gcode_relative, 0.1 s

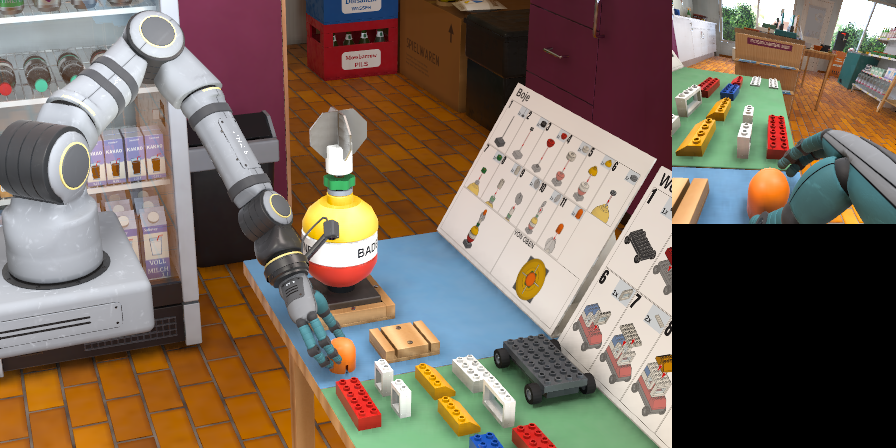R 411 -186 34, 49 -26 -83, -47 -88 0, 52, tips 13 7 105, 17 71 105, 3 72 105. Base. Camera -54 -1454 805, 32 86 -40, 94 -35 -1

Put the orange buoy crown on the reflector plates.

G91 G1 X0.2 Y-0.3 Z-0.4 A0.0 B0.0 C0.0 S41.3
M100 (thumb) -0.5 -2.9 0.0
M100 (index) 0.0 1.7 0.0
